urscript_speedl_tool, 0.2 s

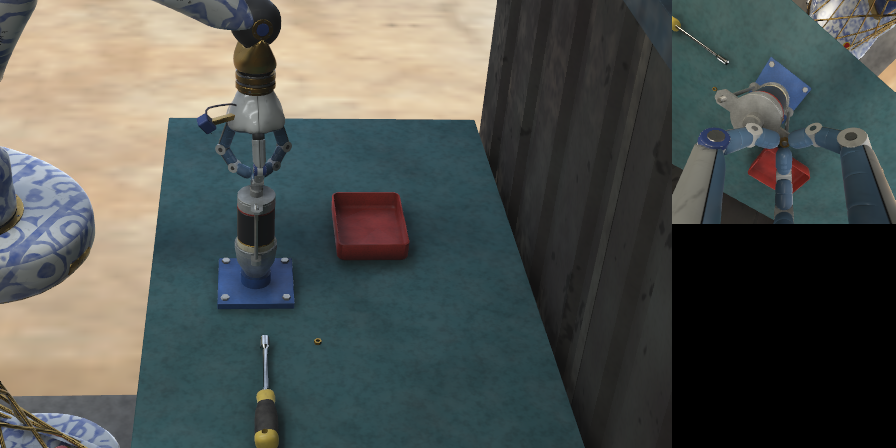R -83 933 1464, 1 99 -11, -17 11 98, 12, tips 0 -14 132, 12 7 132, -12 7 132. Base. Camera 1113, 3 57 82, 100 -4 0

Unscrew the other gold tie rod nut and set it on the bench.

speedl(in_tool([0.001, -0.001, -0.003, 0.03, 0.00, 2.16]), a=5)
rq_move(234)
set_thumb([0.000, 0.000, 0.000])
set_index([0.000, 0.000, 0.000])
set_middle([0.000, 0.000, 0.000])
set_base([0.000, 0.000, 0.00])
